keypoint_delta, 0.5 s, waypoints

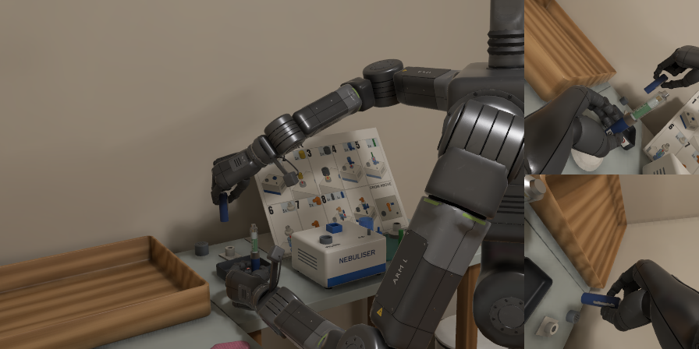R -107 415 1415, -28 77 58, -90 -1 -43, 5, tips 15 33 124, 15 62 125, 7 45 62, -10 42 56, -22 42 51. L -41 526 1260, 23 10 97, 97 0 -24, 14, tips 15 -31 125, 24 -60 126, 6 -60 125, -10 -43 56, -22 -42 51. Base. Camera 600, -1 25 97, 100 5 0

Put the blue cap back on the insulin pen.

R548451429474500488487500488t501515495i502486495m500500500r500499501l500500500 L500501500488500503514501496t502485496i498508497m499506497r500500500l501501501
